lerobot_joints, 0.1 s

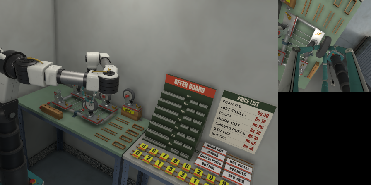R joints 95 71 -95 117 -90 88 46, 403 -286 216, 1 -1 -100, -100 0 -1, 24, tips 0 -24 200, 12 9 198, -13 9 198. Torso joints 423. Base. Camera -636 -1120 981, 81 39 -45, 49 -86 13
{"j1.pos": 94.8, "j2.pos": 71.3, "j3.pos": -95.3, "j4.pos": 117.5, "j5.pos": -90.4, "j6.pos": 88.3, "j7.pos": 46.1, "grip.pos": 14, "thumb_x.pos": 0.0, "thumb_y.pos": -24.1, "thumb_z.pos": 199.6, "index_x.pos": 11.9, "index_y.pos": 9.3, "index_z.pos": 198.3, "middle_x.pos": -12.9, "middle_y.pos": 9.1, "middle_z.pos": 197.8, "t1.pos": 423.0, "forward.pos": 0.0, "left.pos": 0.0, "turn_left.pos": 0.0}

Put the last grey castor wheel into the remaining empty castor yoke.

{"j1.pos": 94.2, "j2.pos": 58.9, "j3.pos": -93.4, "j4.pos": 116.9, "j5.pos": -89.3, "j6.pos": 88.7, "j7.pos": 57.9, "grip.pos": 5, "thumb_x.pos": 0.0, "thumb_y.pos": -6.1, "thumb_z.pos": 194.7, "index_x.pos": 9.6, "index_y.pos": -3.5, "index_z.pos": 195.8, "middle_x.pos": -10.7, "middle_y.pos": -2.8, "middle_z.pos": 195.4, "t1.pos": 423.0, "forward.pos": -0.1, "left.pos": 0.0, "turn_left.pos": 0.0}
